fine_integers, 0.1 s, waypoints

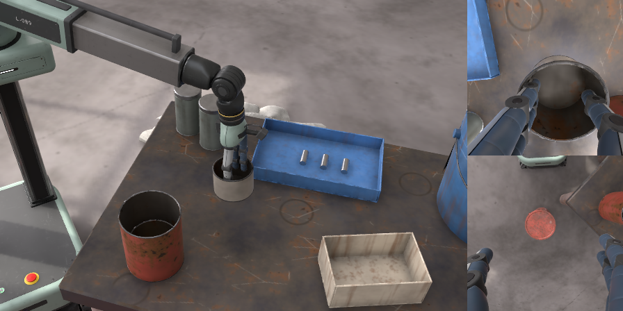R 650 1 1154, 0 0 -100, 0 100 0, 126, tips 0 -75 146, 12 74 147, -12 74 147. L 596 598 884, 9 7 -99, 62 -78 0, 55, tips 0 56 151, 12 -14 157, -12 -16 157. Camera 1403 112 1813, -62 37 -69, 49 87 3
65045,87,115354,2,-31414,24,12610,0,-7487,14559,1152,7361,14675,-1151,7361,14675,59622,59821,88390,-29255,-10176,-1626,5479,0,5645,15086,1152,-1445,15679,-1151,-1643,15703

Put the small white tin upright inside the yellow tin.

65014,69,115412,3,-31420,14,12610,0,-7487,14559,1151,7360,14675,-1151,7361,14675,59472,58838,92902,-29256,-10125,-1624,8225,0,7599,14428,1151,-2288,15801,-1151,-2492,15822
